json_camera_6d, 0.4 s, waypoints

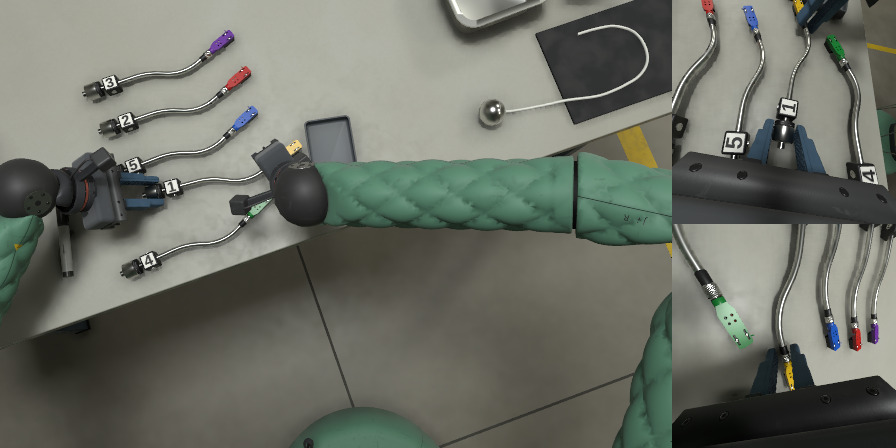R -108 -97 967, -32 -27 91, -51 -76 -41, 18. L -309 -54 958, 59 -3 80, 26 95 -15, 29. Camera 1783, 0 -15 -99
{"right": {"position": [-0.108, -0.097, 0.967], "rotation": [-0.797, 0.595, -0.104, -0.512, -0.756, -0.408], "gripper": 0.018}, "left": {"position": [-0.309, -0.054, 0.958], "rotation": [0.762, -0.295, -0.576, 0.256, 0.955, -0.151], "gripper": 0.029}}

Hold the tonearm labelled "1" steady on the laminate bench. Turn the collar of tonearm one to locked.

{"right": {"position": [-0.108, -0.095, 0.965], "rotation": [-0.798, 0.594, -0.102, -0.513, -0.759, -0.401], "gripper": 0.018}, "left": {"position": [-0.309, -0.054, 0.954], "rotation": [0.761, -0.293, -0.579, 0.257, 0.955, -0.146], "gripper": 0.038}}
